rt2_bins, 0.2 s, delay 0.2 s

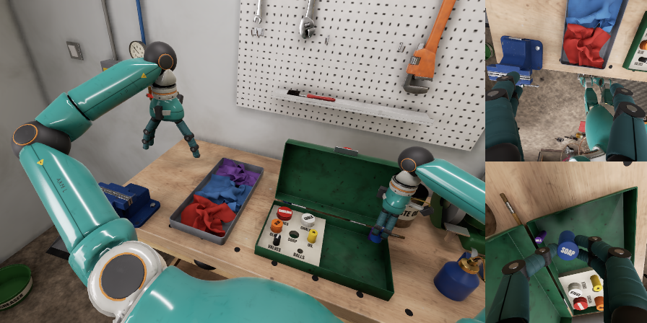R 497 -258 116, 0 0 -100, -95 31 0, 23, tips 0 -19 145, 12 20 146, -12 21 146. L 416 357 297, 0 0 -100, 0 -100 0, 126, tips 0 75 145, 12 -74 147, -12 -74 147. Base. Camera -119 7 665, 81 22 -55, 29 -96 5

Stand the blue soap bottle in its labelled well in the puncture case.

0 126 151 128 128 128 128 238 128 128 128 128 128 128 128 128 128 128 128 128 128 128 128 0 128 128 128 128 128 128 128 128 128 128 128 128
